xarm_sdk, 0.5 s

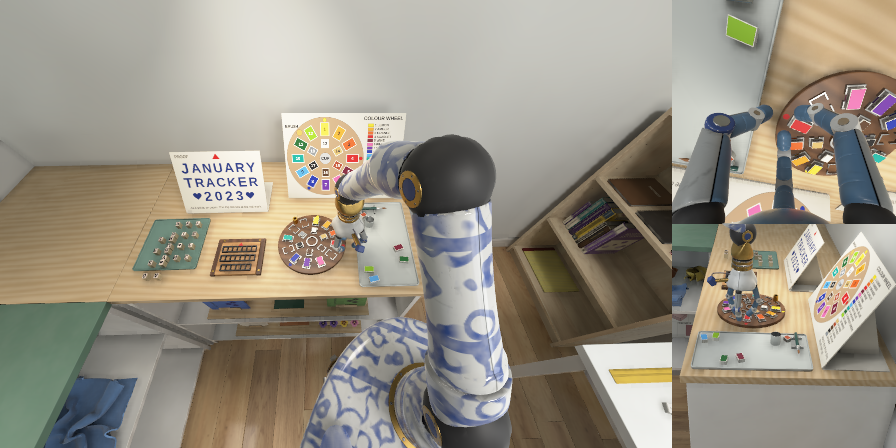R 390 303 55, 0 0 -100, -20 98 0, 30, tips 0 -23 147, 19 11 146, -20 12 147. Base. Camera 6 179 745, 52 22 -82, 39 -92 0
arm.set_servo_cartesian([389.7, 303.1, 55.1, -180.0, -0.1, -168.2])
arm.set_gripper_position(179)
arm.move_thumb(0.0, -23.4, 146.9)
arm.move_index(19.4, 10.9, 146.2)
arm.move_middle(-19.9, 11.8, 146.8)
base.move(0.0, 0.0, 0.0)

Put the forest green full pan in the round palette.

arm.set_servo_cartesian([418.8, 164.4, 53.8, -179.6, -0.2, -210.7])
arm.move_index(19.2, 10.9, 145.9)
arm.move_middle(-19.9, 11.3, 146.8)
base.move(0.1, 0.3, 0.0)
